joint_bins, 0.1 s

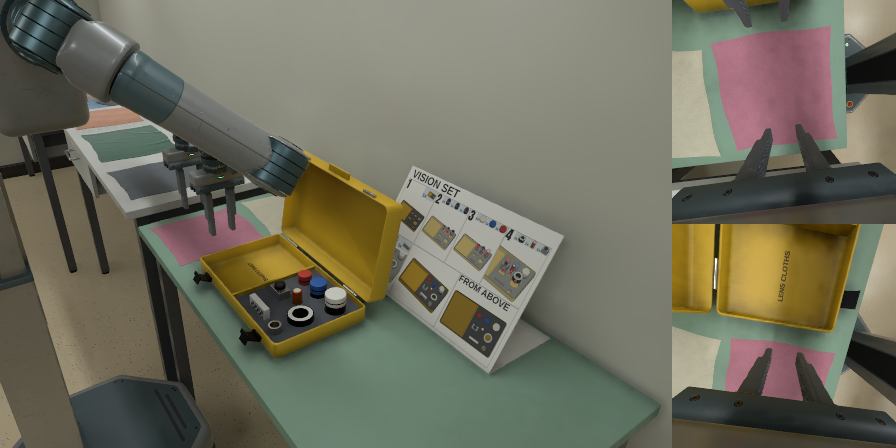R joints 51 30 -92 120 -130 89 3, 390 -87 76, 0 0 -100, -100 1 0, 44. L joints 49 32 -90 121 50 -90 -1, 391 102 77, 0 -1 -100, -100 1 0, 43. Torso joints 912. Base. Camera -88 -1262 743, 52 72 -47, 81 -58 1

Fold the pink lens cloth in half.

125 125 127 122 125 125 127 87 125 130 127 124 125 133 125 86 128 128 128 128
